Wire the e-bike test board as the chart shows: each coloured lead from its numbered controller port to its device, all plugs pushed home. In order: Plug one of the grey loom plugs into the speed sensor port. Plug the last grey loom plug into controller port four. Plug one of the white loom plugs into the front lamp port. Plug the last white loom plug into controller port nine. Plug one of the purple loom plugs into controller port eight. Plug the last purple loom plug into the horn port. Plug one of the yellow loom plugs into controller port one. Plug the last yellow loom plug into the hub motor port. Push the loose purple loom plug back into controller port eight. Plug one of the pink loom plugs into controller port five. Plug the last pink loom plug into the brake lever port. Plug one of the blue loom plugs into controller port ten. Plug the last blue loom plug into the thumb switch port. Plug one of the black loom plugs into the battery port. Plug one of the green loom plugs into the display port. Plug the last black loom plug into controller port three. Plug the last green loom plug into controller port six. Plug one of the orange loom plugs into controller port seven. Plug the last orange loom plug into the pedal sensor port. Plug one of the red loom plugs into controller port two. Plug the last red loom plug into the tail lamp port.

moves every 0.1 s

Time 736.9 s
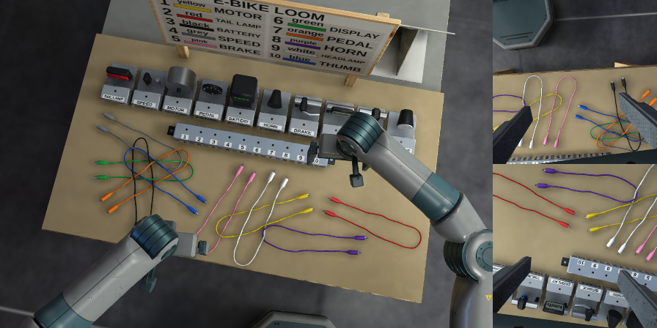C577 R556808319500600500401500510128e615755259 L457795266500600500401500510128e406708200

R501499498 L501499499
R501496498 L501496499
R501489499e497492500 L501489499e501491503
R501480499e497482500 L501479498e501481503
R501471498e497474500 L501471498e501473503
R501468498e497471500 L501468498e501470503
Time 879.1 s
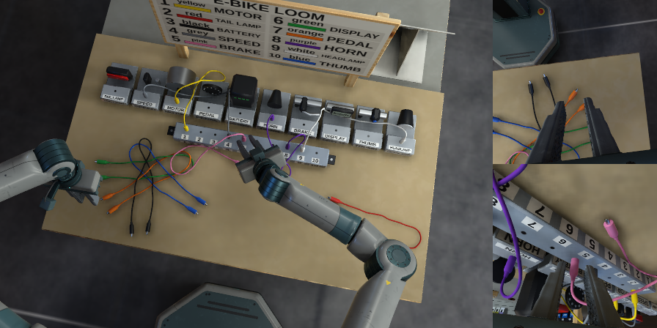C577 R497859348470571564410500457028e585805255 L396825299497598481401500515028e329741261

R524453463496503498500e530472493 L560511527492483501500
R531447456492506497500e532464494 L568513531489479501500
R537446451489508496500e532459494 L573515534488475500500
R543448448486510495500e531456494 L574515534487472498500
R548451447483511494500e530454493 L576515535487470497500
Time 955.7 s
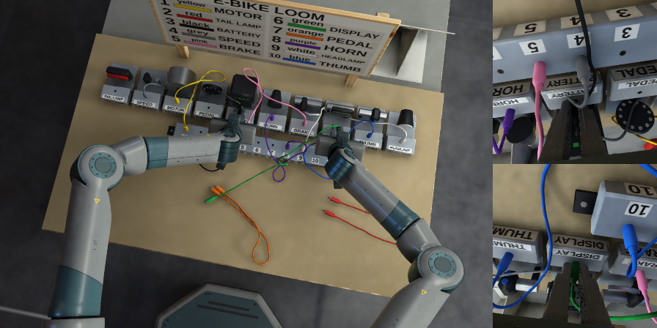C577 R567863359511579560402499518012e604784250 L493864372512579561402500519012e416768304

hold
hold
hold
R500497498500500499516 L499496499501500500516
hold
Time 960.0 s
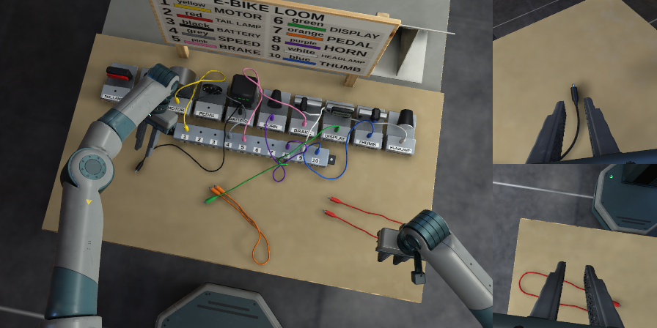C577 R589824260496598483402500519028e636756199 L420859340467579448416500554028e409772303

hold
L493510490
L487520482500499500500e485505499
L483528476
L484529477
L488526482
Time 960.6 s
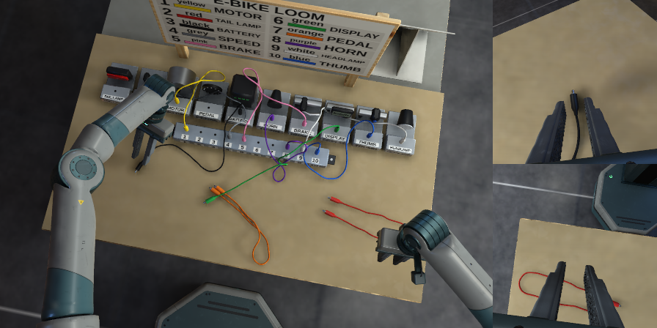C577 R588824260496598483402500519028e636756199 L416867334467579448415500553028e402773303

L493521487
L496513493
hold
hold
L499500498500500500472
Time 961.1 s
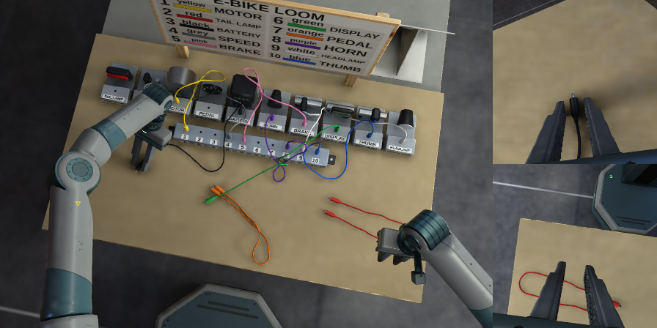C577 R589824260496598483402500519028e636756199 L415872331467579448415500553028e400776302

hold
hold
L498500499
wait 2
L502485501502499499500
L507469503504499497500
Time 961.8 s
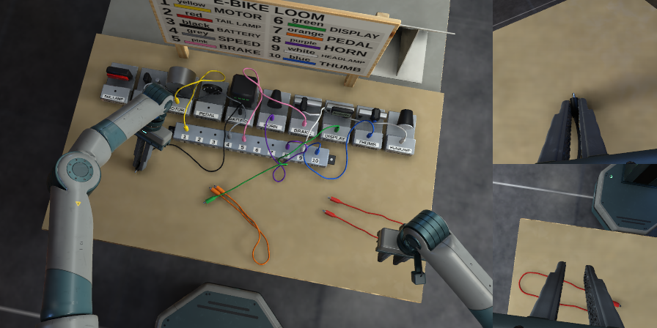C577 R589824260496598483402500519028e636756199 L415872331467579448415500553012e400776302

L515451506511497493500e469455501
L521441507517495489500e456442497
L527437509524493486500e446437490
L532437511528492483500e444439484
L537442513531491482500
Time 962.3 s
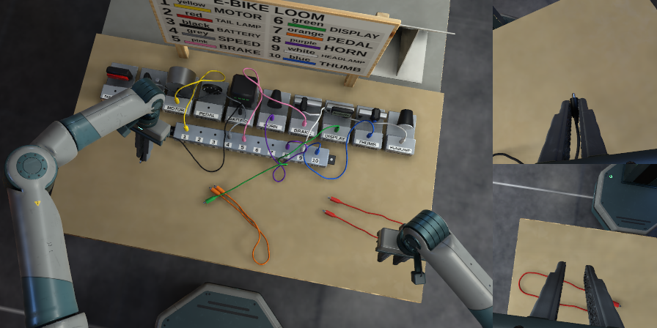C577 R588824260496598483402499519028e636756199 L424851335481593468412498548012e382754300

L541447515532491482500
L545456516533491483500
L549463518534491484500
L553473519534492485500
L556480520535492486500
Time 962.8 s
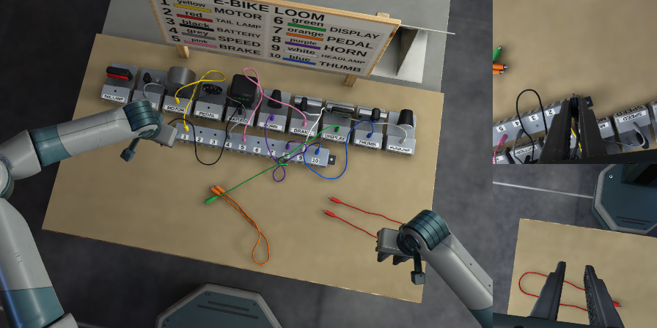C577 R588824260496598483402500519028e636756199 L442833343503599514407498535012e369740293

L559489521535492486500
L561497521535492487500
L560510518535493488500
L557523515534493490500e543550520
Re499496503 L545539512531494491500e544563517
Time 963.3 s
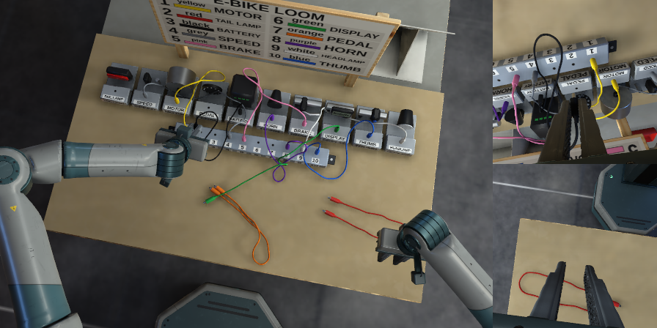C577 R588824260496598483402500519028e636756199 L465834351513580558403498524012e378747298

L531551510527494492500e537573511
L517555508519496494500e528566505
L507553505e518557500
L501544503e513538499
L498534501502500500500
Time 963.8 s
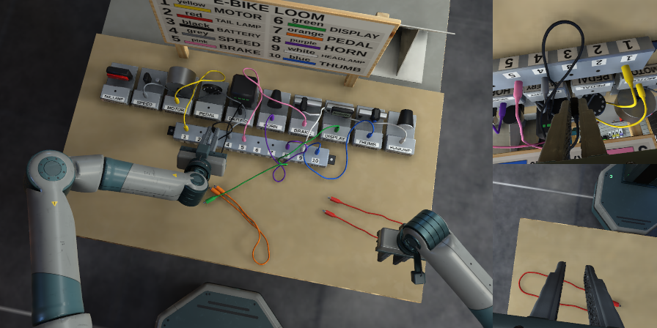C577 R588824260496598483402500519028e636755199 L474854355515562577402500519012e389771301

L498521500
hold
hold
hold
hold
L499501500
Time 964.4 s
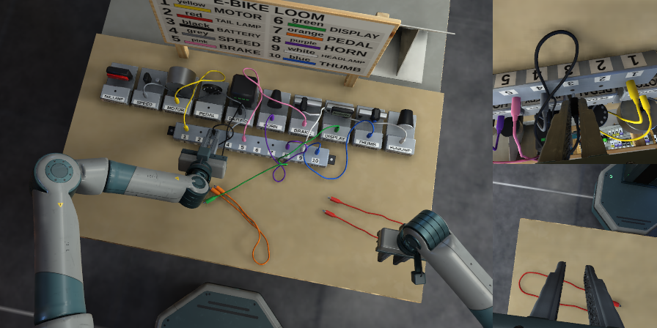C577 R589824260496598483402500519028e636755199 L474859355515562577402500519012e390774301

L500503500
L500506500
L500509499
L499513499
L499516498
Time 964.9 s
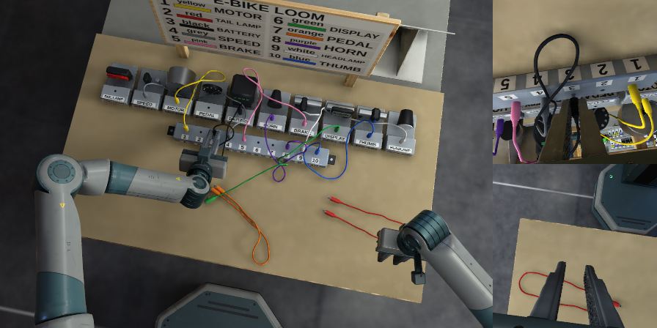C577 R588824260496598483402500519028e636755199 L474862355515561578402500519012e391776300

L499515499
L498512499499500500500
L498503499e503497501
L498498499e501495501
Le501495501
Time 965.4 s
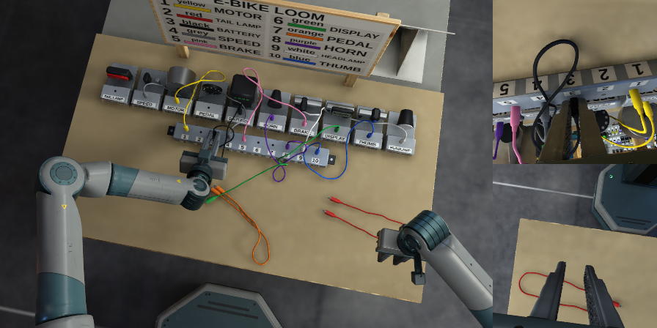C577 R589824260496598483402500519028e636755200 L474863355515561578402500519012e391778300

L499497499
hold
hold
hold
hold
L499497499500500500517
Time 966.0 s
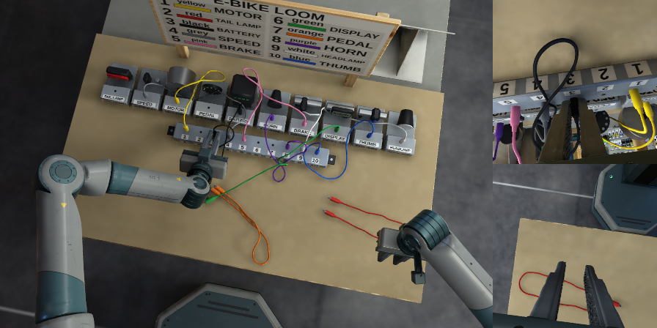C577 R589824260496598483402500519028e636755199 L474863355515562577402500519012e391777300

hold
hold
hold
L497493492
L494481479
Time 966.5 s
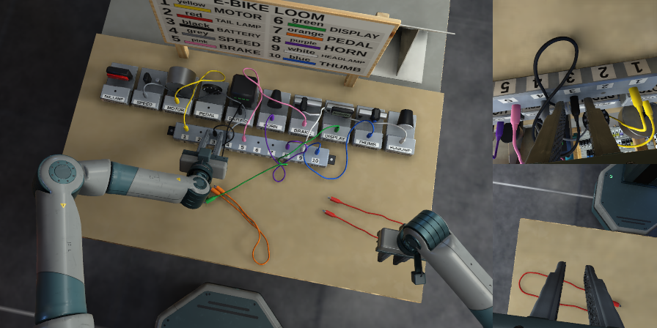C577 R589824260496598483402500519028e636755199 L474862355514562577402500519029e391777300

L493469465497501500500e488478501
L493462456492504502500
L494465455484508504500
L496472460475513508500
Re499500502 L499480465469516510500e493437500
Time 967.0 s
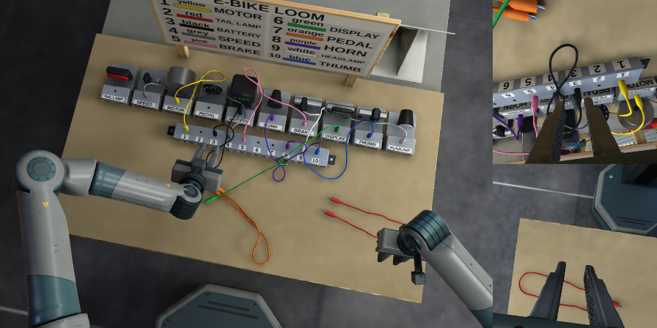C577 R588824260496598483402499519028e636755199 L472851341517570570403499524029e384763300

L502485469466518512500e501445500
L506489471465518513500e513460502
L508492472465518515500e523472504
L511495473466518517500e540484508
L512498474467519518500e553495510
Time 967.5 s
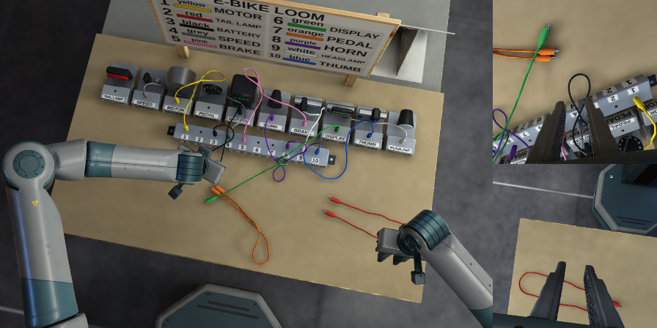C577 R588824260496598483402500519028e636755199 L473847329510597523413498549029e389747301

L513502475468519520500
L513504476470519522500
L513507476471519523500
L512509475473518525500
L511512475474518527500
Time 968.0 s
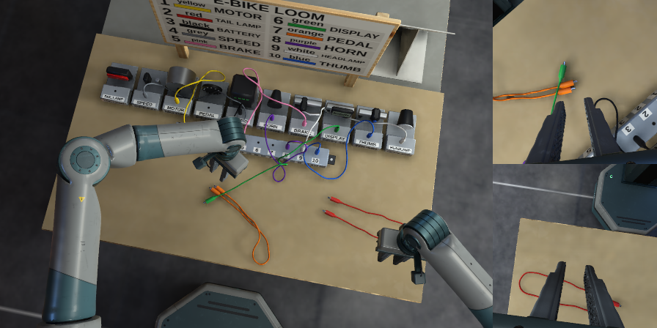C577 R589824260496598483402500519028e636755199 L478849320481596482429499571029e417752305

L509516476476518528500
L505522478479518527500
L499528481483516525500
L495526486488512519500
R498498499 L494518492
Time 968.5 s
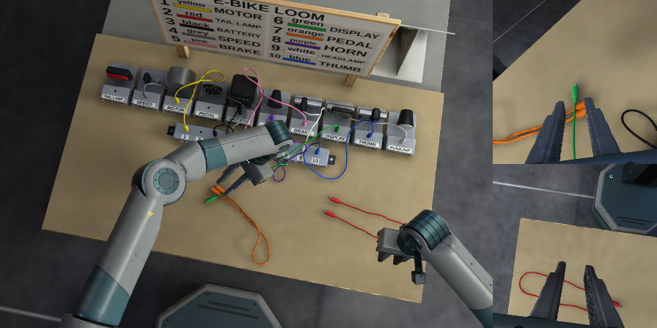C577 R589824260496598483402500519028e636755200 L481857312446576464446501584029e451772297

hold
hold
L498500499501501501500
hold
hold
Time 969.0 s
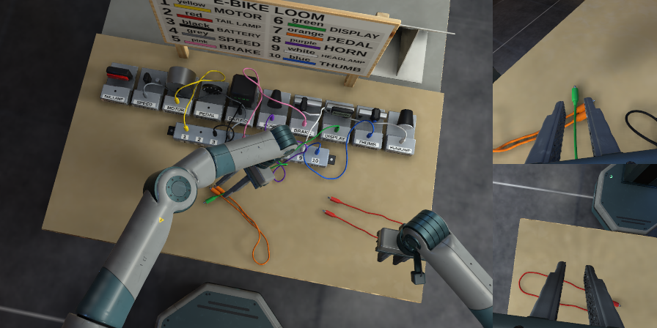C577 R588824260496598483402500519028e636755200 L480861311439571464450500586029e455775295

L489508493500503500500e493500502
L478516488500505500500e483499506
L471524484500506500500
L472525485500505500500
L480523488
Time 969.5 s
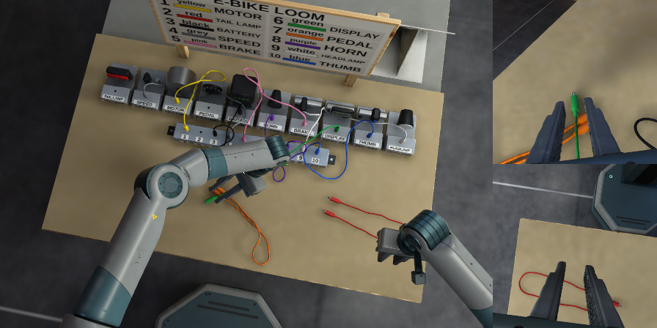C577 R588824260496598483402500519028e636755200 L473867307437571468455500589029e449775297

L487519492500502500500
L493512495
hold
L498503499500500499472
hold
